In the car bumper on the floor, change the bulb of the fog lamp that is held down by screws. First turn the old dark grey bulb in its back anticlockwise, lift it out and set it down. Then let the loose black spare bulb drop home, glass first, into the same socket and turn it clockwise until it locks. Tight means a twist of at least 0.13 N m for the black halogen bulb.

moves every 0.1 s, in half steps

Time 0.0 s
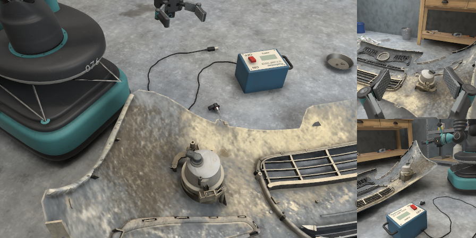C548 R505607427544507411411488455096e454510471

hold
R500504494503504501500
R503508482507512502500
R503514472511522501500
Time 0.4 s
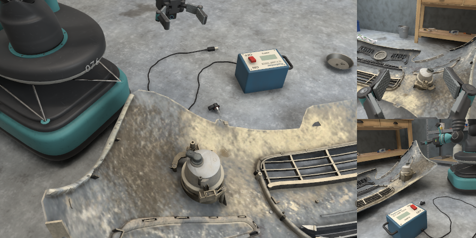C548 R506608425538510408409488461096e455510470

R505520463515528501500
R505522458518530503500
R505524456520530502500
R505524456519530500500
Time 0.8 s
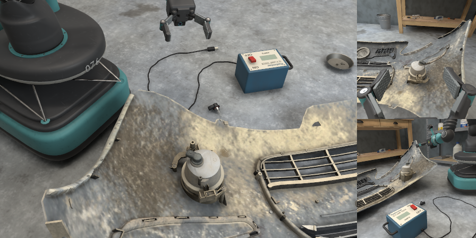C548 R507613416517523404402491481096e458511464

R505524456519528500500
R504524455521528500500
R506524452522528497500
R507526451522528495500
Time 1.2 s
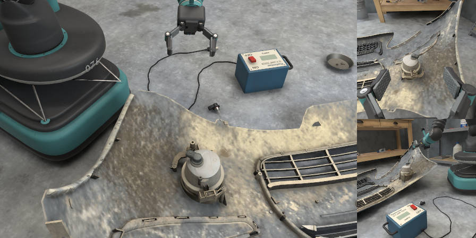C548 R508618405497538407400494501096e461513457

R507528451522528495500
R506530448522526495500
R508530445523526493500
R509532443523526493500
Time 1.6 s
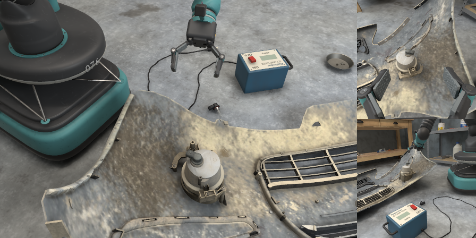C548 R510625394480553418402496521096e464516447

R510534438520526491500
R510538432520526489500
R510542427519526488485
R511546423519526488500
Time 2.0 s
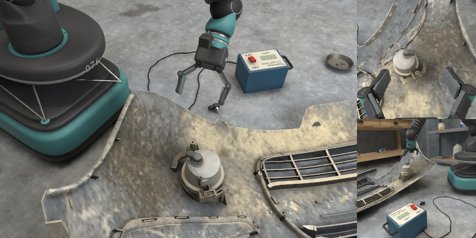C548 R512634379469566432408499540096e468521434

R510550419517524488468
R504548427513520489500
R497542444508514493500
R496528468505508496500
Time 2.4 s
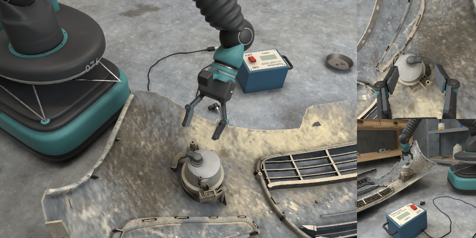C548 R513644364464574443415500553064e471530421

R498512488
R499500498
hold
hold
hold
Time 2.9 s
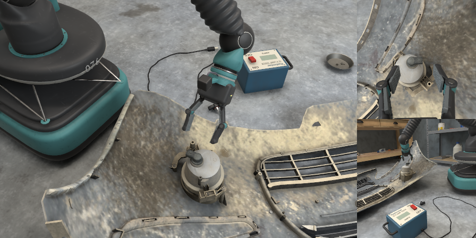C548 R513644364465574443415500553064e471530420

R498510492500500500497
R494520483500500500495
R491528478
R491528478
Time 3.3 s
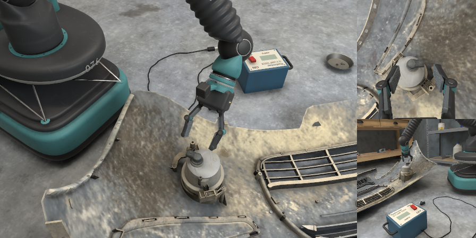C548 R512648361465574443415500553063e472533418

R489528480500498500494
R491522484500498500497
R492516488500500500500
R495512491
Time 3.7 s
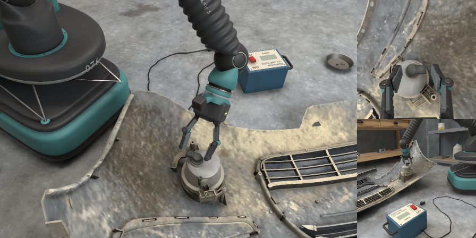C548 R510653357465574443415500553056e473536415

hold
hold
R500498500500500500460
R500500500500500500460
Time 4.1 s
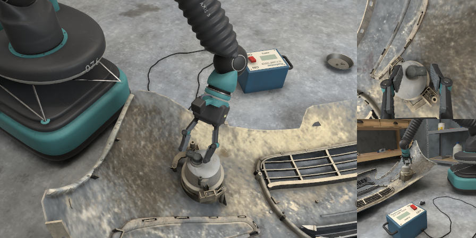C548 R509654357465574443415500553048e473536414

R500500500500500500460
R500500500500500500490
R500500500500500500490
R500500500500500500490
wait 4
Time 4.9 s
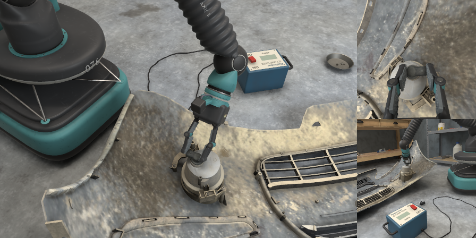C548 R509654357465574443415500553038e473536414

R499500498500490500500
R497500499500478500500
R497500499500470500500
R497500499500464500500
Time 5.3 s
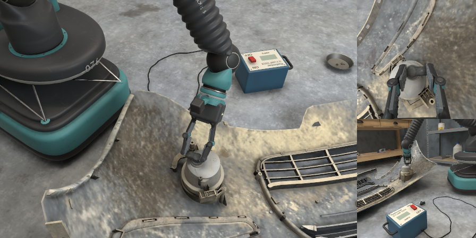C548 R509654356473574439409500541038e471533415

R497500499500462500500
R497500499500462500500
R497500497500462500500
R499500496500462500500
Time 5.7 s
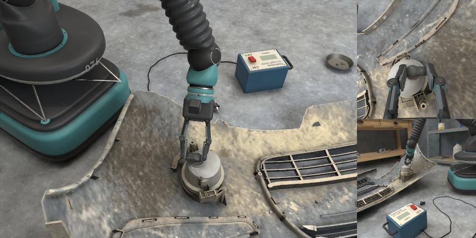C548 R509654356489574434401500516038e467528415

R499500496500460500500
R499500498500460500500
R499500498500462500500
R499500496500462500500
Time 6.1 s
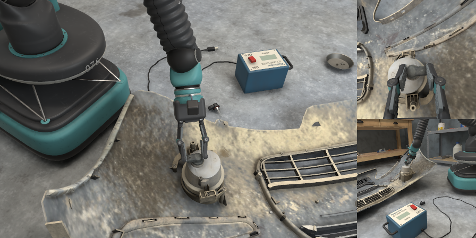C548 R508654355511574434401500483038e463524413

R499500496500462500500
R499500496500462500500
R499500496500462500500
R499496498500464500500
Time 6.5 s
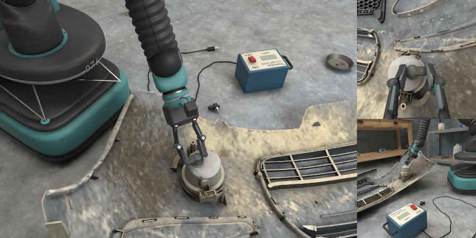C548 R508654354530574440410500456038e458522409

R499482498500478500500
R500466500500492500500
R500450500
R499442503
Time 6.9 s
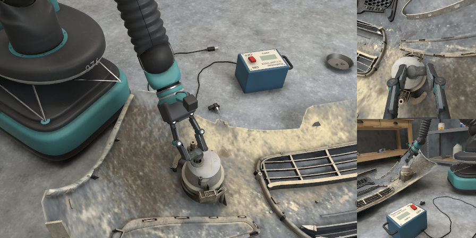C548 R508647354536574443415500447038e453516410

R488444516
R479450532
R474466542
R474480544
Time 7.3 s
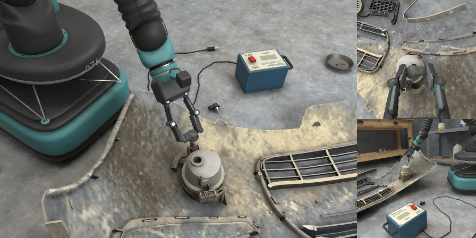C548 R504637360536574443415500447038e446508417

R484492528
hold
hold
hold
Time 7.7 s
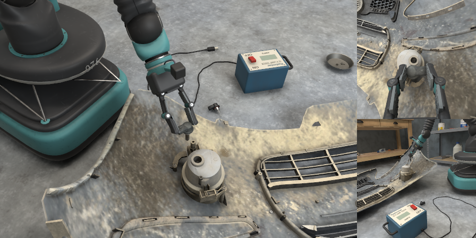C548 R502636364535574443415500447038e444506419

hold
hold
hold
hold
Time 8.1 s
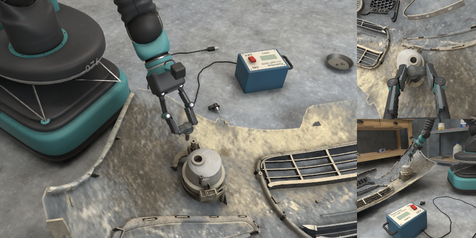C548 R502636364535574443415500447038e444506419

hold
hold
hold
hold
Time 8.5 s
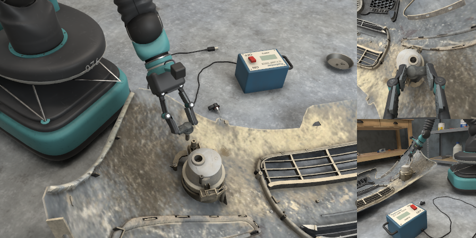C548 R502636364535574443415500447038e444506419

hold
hold
R483506487503508501500
R467512475504520501500
R461516470506528500500
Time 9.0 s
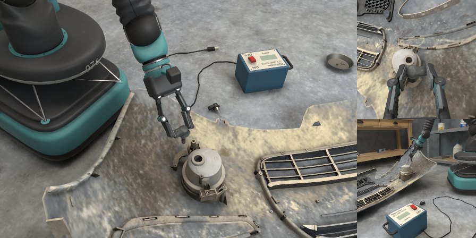C548 R499637361531575442412501453038e444506417

R462516472508534499500
R467516477508538499500
R473516481510538499500
R477518482510538497500
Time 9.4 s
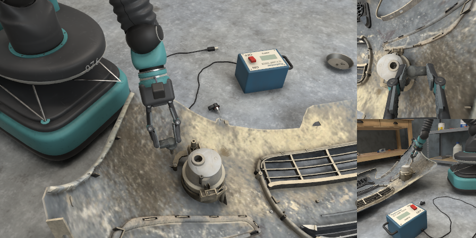C548 R492640356518578441403503475038e445508414

R480518483510538497500
R483518487511536496500
R486516490513536494500
R486518490513536494500
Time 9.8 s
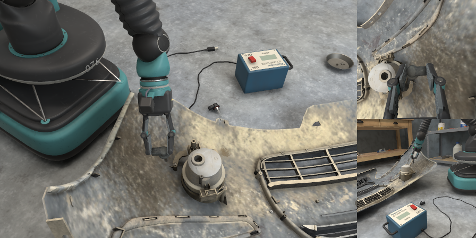C548 R488644353503584445401508506038e447511411

R489518491513536494500
R491518492513534494500
R494518494515534493500
R494518494514534491500
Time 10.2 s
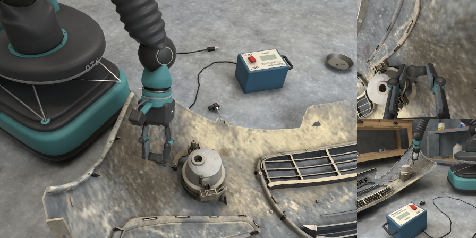C548 R486648351494589454406511533038e449514408

R494516496513534489500
R494518496515534489500
R499518496515534489500
R499516498515534489500
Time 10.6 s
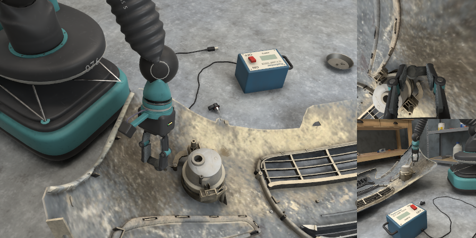C548 R485652350491594466419513557038e449517403

R499516498517532488500
R500516500517532488500
R502516499517532488500
R503516501517532486500
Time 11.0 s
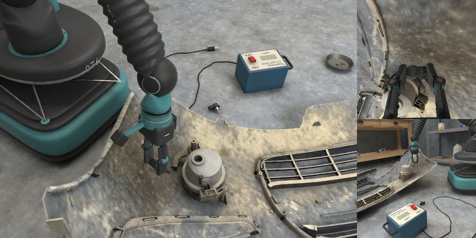C548 R485656350493598481437510577038e448520398

R503516501517532486500
R503514501517532486500
R504514501515530487500
R507524502511522490500
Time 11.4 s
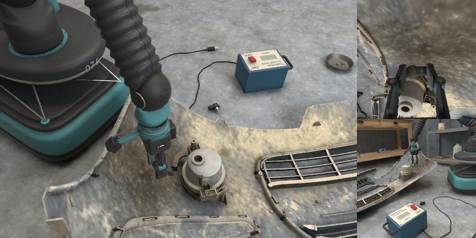C548 R486659350499600493458506591038e447522394

R509534503508514493500
R511538503503508497500
R511538501
R509532501
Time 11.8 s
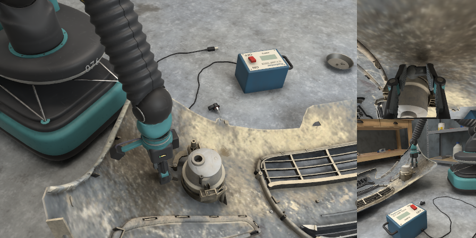C548 R488667351502600497465504593038e450528390

R505526503
R504518501
R502514499
R500508500
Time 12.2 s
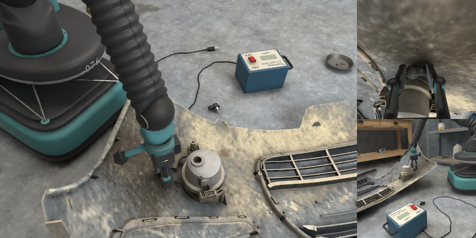C548 R489672351502600497464504593038e452532389

hold
R500500500500500500500
hold
R500500500500500500514
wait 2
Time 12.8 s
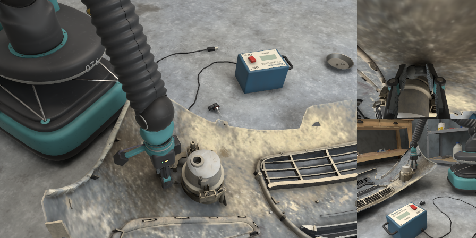C548 R489672351502600497464504593038e452532389

hold
hold
hold
R500498500
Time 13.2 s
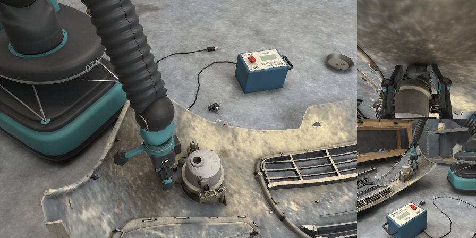C548 R489672351502600497464504593052e452532389

R500484500
R503468503
R509446508498496501500
R516430516495490504500
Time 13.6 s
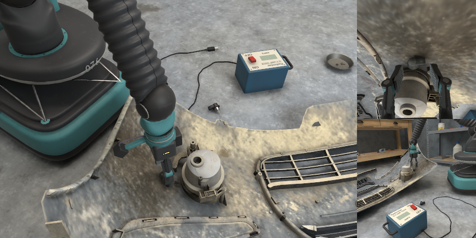C548 R490663352502600495462505593052e450527392

R529430537490482507500
R540444559487474511500
R545460574487470511500
R545474580487468511503
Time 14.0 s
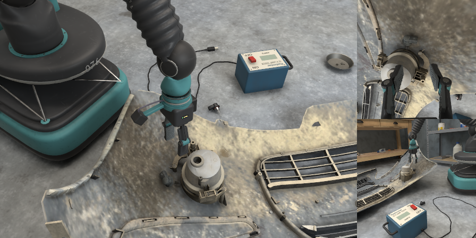C548 R499652365497599486444510583052e452518405

R543486581487468511500
R542494583489468512504
R540502584489468510500
R536510585489468510505
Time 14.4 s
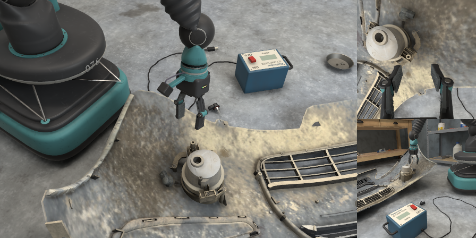C548 R508651384494597475425512565057e458517419

R534518586489468510500
R531522584487468511500
R529526583487468511500
R529530583488470508500
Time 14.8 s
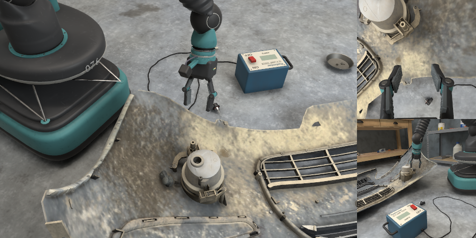C548 R514656402494593463411511544057e466520432

R526536582487468506500
R524538581485468507503
R522542581487468506500
R522546581487468506505
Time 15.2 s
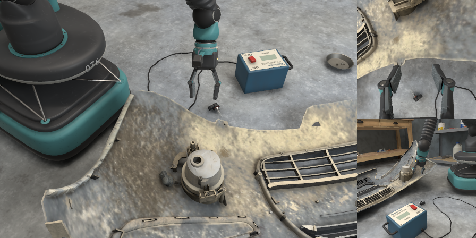C548 R519665420499588453403510520062e474527446

R520550582487468504500
R517552581486466502500
R515556579488466502500
R515560579488468502500
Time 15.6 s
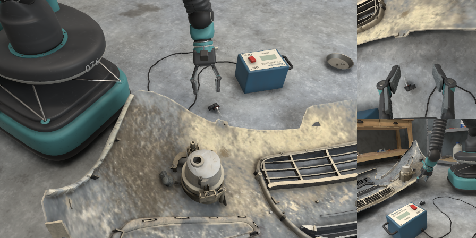C548 R523677438510583445400508494062e481538462

R515562579489468499500
R512566576489466497503
R511570572491466497503
R509570568492468496503
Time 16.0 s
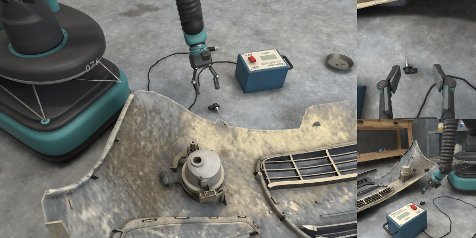C548 R525692454525578443405508470062e484552477

R509562554494474496503
R505552536496480495503
R504530518
R502510506499496498500
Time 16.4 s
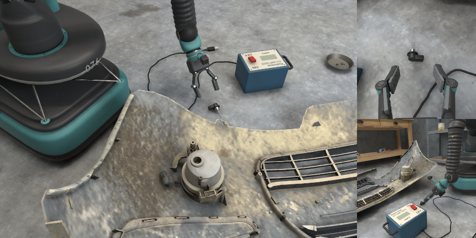C548 R527701461533576444409509459065e486563485

hold
hold
hold
hold
R504510492500500500496
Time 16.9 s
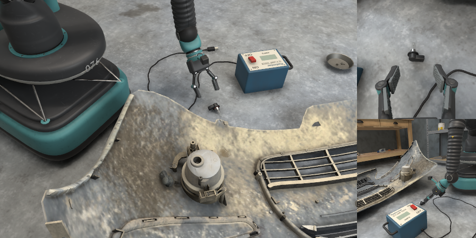C548 R527701461534575444410509458065e486563485

R510522484500502500492
R513528481
R515528481500502500490
R512526479
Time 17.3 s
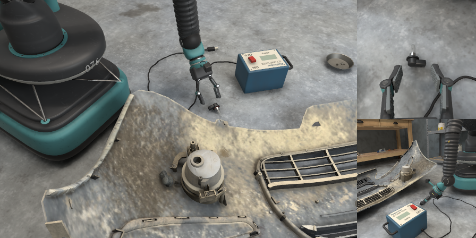C548 R530707456533575443409509460055e488569483

R509522482
R507518489
R506512492
R503506495
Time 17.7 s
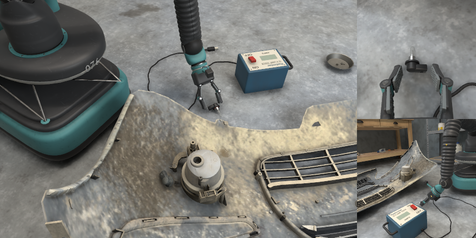C548 R531711454533575443409509459055e490573480

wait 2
R500500500500500500460
R500500500500500500460
R500498500502500499460
R500498500
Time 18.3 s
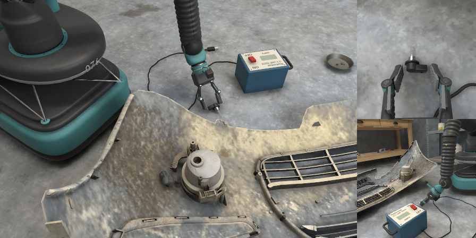C548 R531711454533576444409509459046e490573480

R500500500500500500460
R500500500498500501461
hold
hold
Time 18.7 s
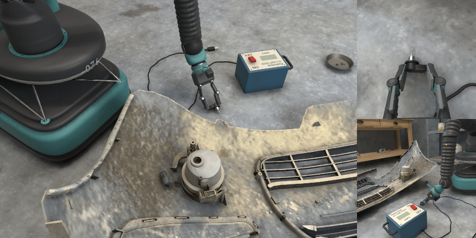C548 R531711454533575443409509459039e490573480

R500494500
R499484503
R495470510
R487460519
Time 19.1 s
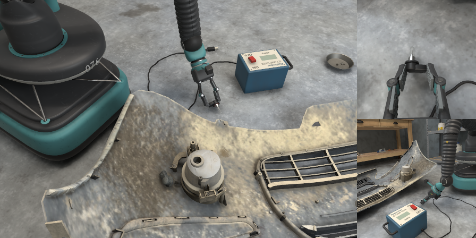C548 R530706455533575443409509459039e489570481

R486456523
R486464523
R489476518
R496488508
